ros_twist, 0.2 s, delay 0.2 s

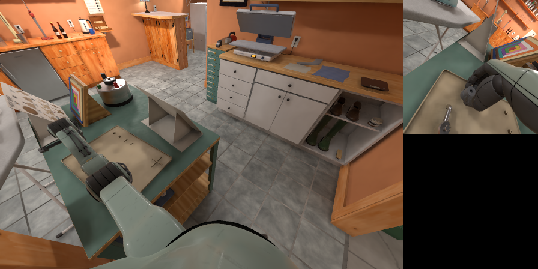R 314 822 37, 1 3 -100, 35 94 3, 21, tips 19 37 149, 31 76 150, 8 77 150, -13 49 71. Base. Head 21 45. Camera 106 30 637, 66 25 -71, 36 -93 0

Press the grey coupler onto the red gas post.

twist: {linear: {x: 0.089, y: -0.061, z: 0.155}, angular: {x: 0.00, y: 0.00, z: 0.00}}
gripper: {position: 0.006}
thumb: {thumb_x: 0.000, thumb_y: 0.000, thumb_z: 0.000}
index: {index_x: 0.000, index_y: -0.005, index_z: -0.001}
middle: {middle_x: 0.000, middle_y: 0.000, middle_z: 0.000}
ring: {ring_x: 0.000, ring_y: 0.005, ring_z: -0.005}
cmd_vel: {linear: {x: 0.000, y: 0.000}, angular: {z: 0.00}}
head: {pan: 0.00, tilt: 0.00}
